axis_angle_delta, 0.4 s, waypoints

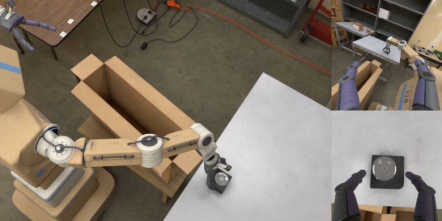R 363 -762 973, 1 -43 -90, -100 -3 0, 95, tips 0 -58 147, 0 53 147. L 277 11 1414, 19 -95 -26, -90 -27 34, 126, tips 0 75 146, 0 -74 147. Camera -148 -763 2411, 40 23 -89, 57 -82 5

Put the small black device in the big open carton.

right position: 0.1 -0.4 -1.2; rotation: 0.94 -0.33 0.12 0.8; gripper: 9.9; thumb: 0.0 0.0 -0.1; index: 0.0 0.4 -0.1
left position: 0.0 0.0 0.0; rotation: -0.81 -0.33 -0.49 0.1
